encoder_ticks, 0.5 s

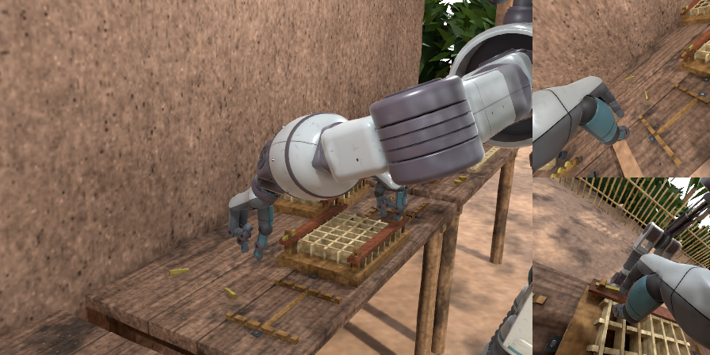R joints 71 56 -85 110 101 -94 -118, 422 -256 106, -3 1 -100, -98 17 3, 12, tips 21 36 153, 23 82 155, 9 54 92. L joints 73 95 -83 130 52 -39 40, 484 419 225, 0 0 -100, -98 22 0, 11, tips 21 -36 153, 23 -80 155, 9 -54 93. Torso joints 541. Base. Camera -193 1380 754, 53 -80 -30, -83 -55 0
2861,2690,1084,3300,3197,984,710,12,21,36,153,23,82,155,9,54,92,2878,3123,1102,3527,2644,1602,2498,11,21,-36,153,23,-80,155,9,-54,93,541,0,0,2048

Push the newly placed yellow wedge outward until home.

2856,2701,1083,3294,3191,983,694,11,21,35,153,23,79,154,9,54,93,2878,3123,1102,3527,2643,1602,2498,11,21,-36,153,23,-80,155,9,-54,93,541,0,0,2048
